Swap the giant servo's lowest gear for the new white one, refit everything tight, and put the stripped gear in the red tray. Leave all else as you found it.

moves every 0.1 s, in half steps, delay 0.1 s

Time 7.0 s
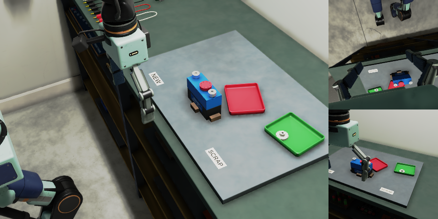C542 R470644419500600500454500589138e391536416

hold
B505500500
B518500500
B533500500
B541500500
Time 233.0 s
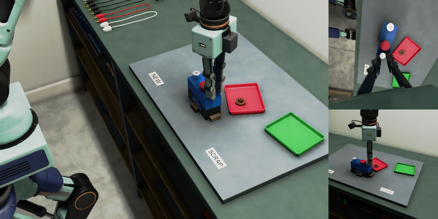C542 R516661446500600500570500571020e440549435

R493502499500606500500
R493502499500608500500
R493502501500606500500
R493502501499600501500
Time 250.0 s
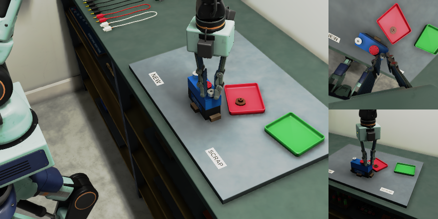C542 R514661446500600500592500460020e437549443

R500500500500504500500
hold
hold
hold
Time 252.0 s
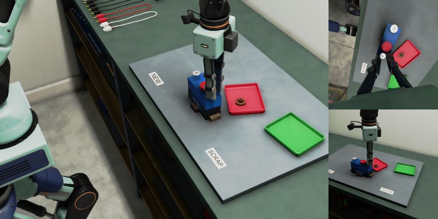C542 R516661446500600500561500579020e440549435

R494502497500608500500
R493502499500606500500
R493502499500608500500
R494502500499602501500
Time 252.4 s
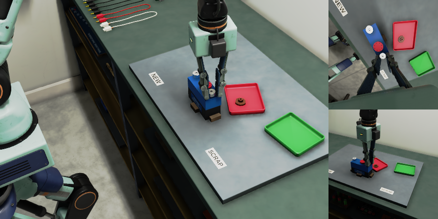C542 R515661446500600500600500509020e438549440

R496502501499570501500e496502510
R497502500500540500510
R497502500500516500506
hold
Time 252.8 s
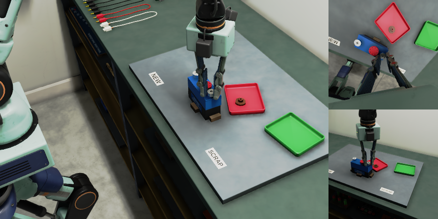C542 R514661446500600500590500456020e437549442

hold
R503498500500492500500
R504498499500452500500
R504500499500410500500
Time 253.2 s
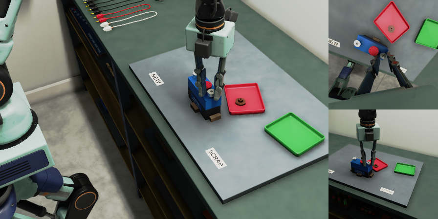C542 R514661446500600500590500456026e437549442

R507500499500390500500
R507500501500388500500
R506500503500386500500
R506500503500386500500
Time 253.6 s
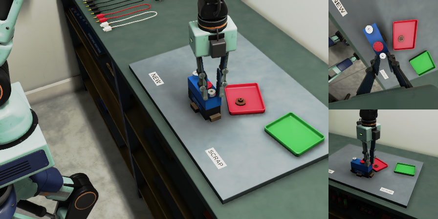C542 R515661446500600500596500529026e439549438

R506500503500388500500
R504500504500396500490
R501500504500434500500
R501500501500476500500
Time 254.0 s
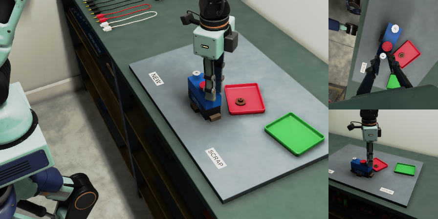C542 R516661446500600500543500590026e441549434

hold
hold
R500500500500500500494
R499500499500508500500
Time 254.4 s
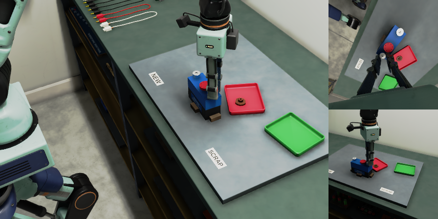C542 R517661447500600500533500594020e441549433

R497500497500546500500
R496500496500584500500
R496500496500602500500
R494500497500608500500
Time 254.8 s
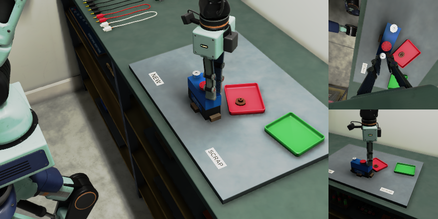C542 R516661446500600500562500579020e440549435

R494500497500608500500
R493500499500608500500
R494500500500606500500
R493500501500602500500
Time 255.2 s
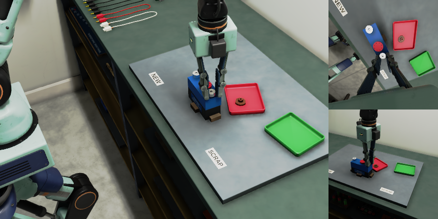C542 R515661445500600500600500509020e438549440

R496500501500570500500
R497500500500538500510
R499500501499516501506
hold
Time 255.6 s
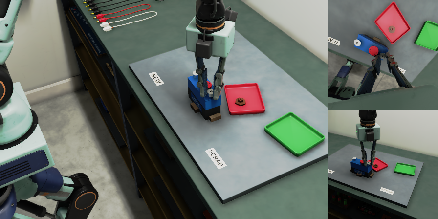C542 R514661446500600500590500456022e437549443

hold
R501500499500492500500e501498490
R504500499501452499500
R506500497501410499500
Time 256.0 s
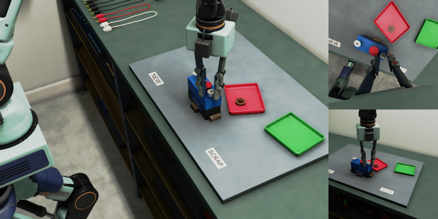C542 R514661446499600500590500456026e437549443

R506500500500390500500
R507500501500386500500
R507500501500388500500
R504500501500388500500
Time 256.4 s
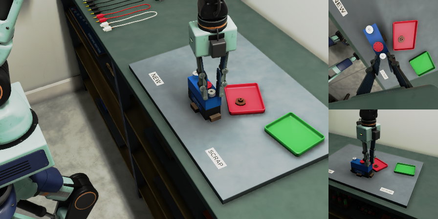C542 R515661446500600500595500530026e439549438

R504500504500388500500
R504500504500394500490
R503500503500436500500
R501500501500478500500
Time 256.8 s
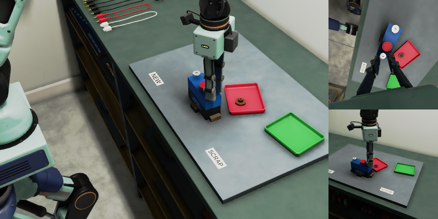C542 R516661446500600500542500591026e441549434

hold
R499500499500500500500
R499500499500500500495
R499500499500508500500
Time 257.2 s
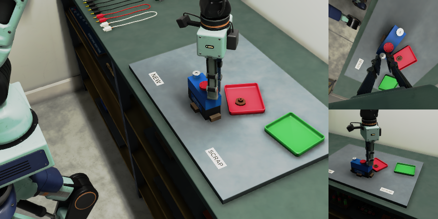C542 R517661447500600500533500594020e441549433

R497500497500546500500
R496500496500586500500
R496500496500602500500
R494502497500606500500
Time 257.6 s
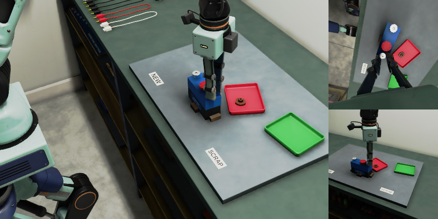C542 R516661446500600500562500578020e440549435

R494502497500606500500
R493502499499608501500
R492502500499608501500
R493502501500602500500
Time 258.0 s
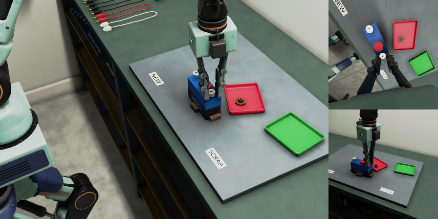C542 R515661445500600500600500510020e439549440

R494500500500572500500
R497500500499540501510
R499500501499516501506
hold
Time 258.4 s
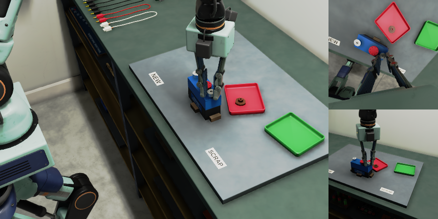C542 R514661446500600500590500456021e437549443

hold
hold
hold
R504500499500452500500e504498482
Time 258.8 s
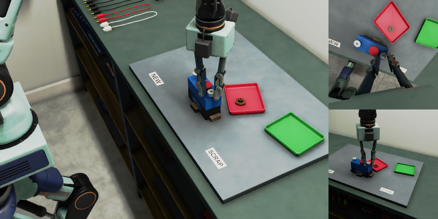C542 R514661446500600500589500454026e437549444

R506500497500406500500
R507500499501390499500
R507500501501386499500
R507500501500386500500
